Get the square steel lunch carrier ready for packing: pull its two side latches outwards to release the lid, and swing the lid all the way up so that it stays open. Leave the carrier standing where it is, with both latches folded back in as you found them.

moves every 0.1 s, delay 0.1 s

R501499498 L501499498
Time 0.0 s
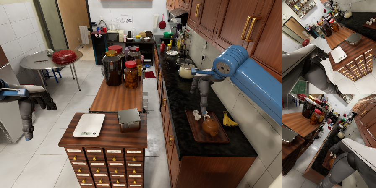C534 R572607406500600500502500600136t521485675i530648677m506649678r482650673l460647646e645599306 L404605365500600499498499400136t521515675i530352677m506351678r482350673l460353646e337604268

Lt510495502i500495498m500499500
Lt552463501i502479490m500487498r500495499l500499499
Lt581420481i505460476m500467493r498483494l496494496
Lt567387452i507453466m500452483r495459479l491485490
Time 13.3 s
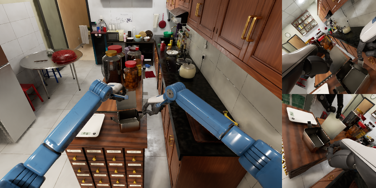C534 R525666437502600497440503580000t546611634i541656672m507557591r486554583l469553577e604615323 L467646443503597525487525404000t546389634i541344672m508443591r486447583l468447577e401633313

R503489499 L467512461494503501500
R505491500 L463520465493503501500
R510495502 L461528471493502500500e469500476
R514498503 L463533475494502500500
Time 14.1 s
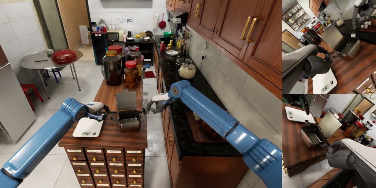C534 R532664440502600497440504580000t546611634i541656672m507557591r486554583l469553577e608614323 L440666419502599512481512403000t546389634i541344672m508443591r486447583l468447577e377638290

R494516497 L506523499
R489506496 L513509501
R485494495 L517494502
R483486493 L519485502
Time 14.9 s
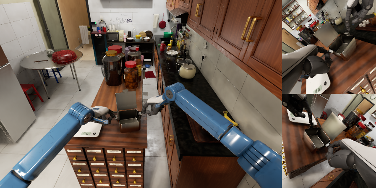C534 R523666438502600498440503580000t546611634i541656672m507557591r486554583l469553577e603616324 L448672420502599510481510402000t546389634i541344672m508443591r486447583l468447577e383641293

L507498501
R499499498
hold
hold
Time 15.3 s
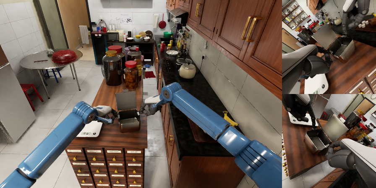C534 R520666437502600497440504580000t546611634i541656672m507557591r486554583l469553577e601616324 L451672421502600510481510402000t546389634i541343672m508443591r486447583l468447577e385641294

hold
R507494499 L494495496
R514489500 L487490494
R519480499 L484480491
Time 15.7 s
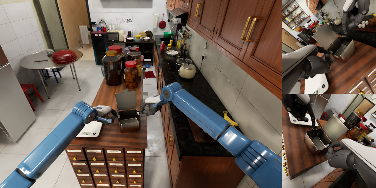C534 R521665437502600497440504580000t546611634i541656672m507557591r486554583l469553577e602616324 L450672420502599510481510402000t546389634i541343672m508443591r486447583l468447577e384641294

R520472496 L485472488
R518462493e513483505 L488463485
R516456491 L491457484
R514454489 L494454484
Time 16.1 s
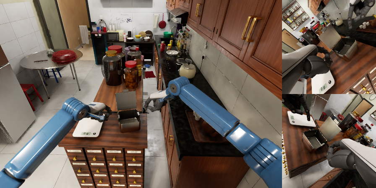C534 R529655436502600498440503580000t546611634i541656672m507557591r486554583l469553577e609612324 L444661416502599511481511402000t546389634i541343672m508443591r486447583l468447577e378638291

R513457489 L495457484
R508466490 L498466487
R505477492 L500477491
R502488495 L500487495
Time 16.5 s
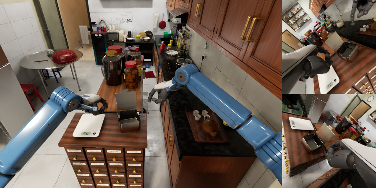C534 R533637432502600499440502580000t546611634i541656672m507557591r486554583l469553577e615606324 L441644411502599511481511402000t546389634i541343672m508443591r486447583l468447577e373633293

hold
hold
hold
hold
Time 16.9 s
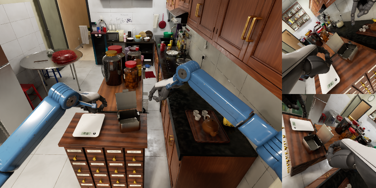C534 R534635431502600497440503580000t546611634i541656672m507557591r486554583l469553577e616605324 L441641410502599510481510402000t546389634i541343672m508443591r486447583l468447577e373631294

hold
L502498498
L502498498
R501499498
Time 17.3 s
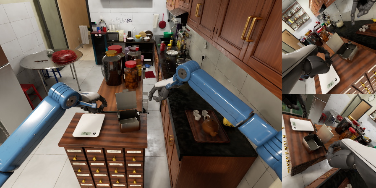C534 R534635431502600497440503580000t546611634i541656672m507557591r486554583l469553577e616605325 L441641409502599510481510402000t546389634i541343672m508443591r486447583l468447577e373631294

hold
hold
hold
hold
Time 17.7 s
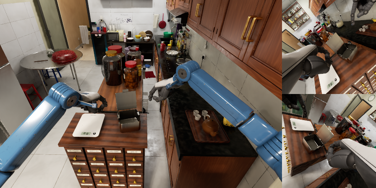C534 R534635431502600497440504580000t546611634i541656672m507557591r486554583l469553577e616605324 L442641409502599510481510402000t546389634i541343672m508443591r486447583l468447577e373631294

R501498498
hold
hold
hold
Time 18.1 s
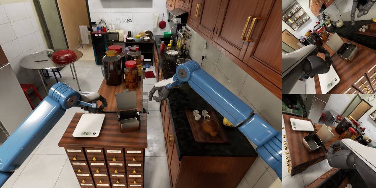C534 R534635431502600497440503580000t546611634i541656672m507557591r486554583l469553577e616605324 L442641409502599510481510402000t546389634i541343672m508443591r486447583l468447577e373631294

done
